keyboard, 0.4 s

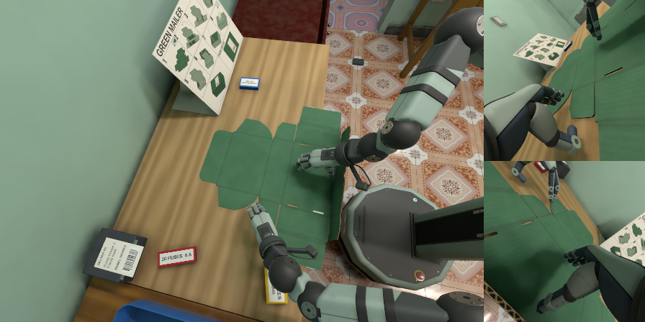R 179 679 254, 0 100 0, -97 0 23, 81, tips 13 -10 103, 18 89 104, 3 90 105, -10 90 102. L 13 687 102, -9 97 22, 37 24 -90, 67, tips 10 -10 91, 17 -89 104, 3 -90 105, -10 -90 102. Base. Camera 1510, -7 92 40, 100 7 0

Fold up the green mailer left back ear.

R> a6 f17 e2 L> a13 f11 w12 e3
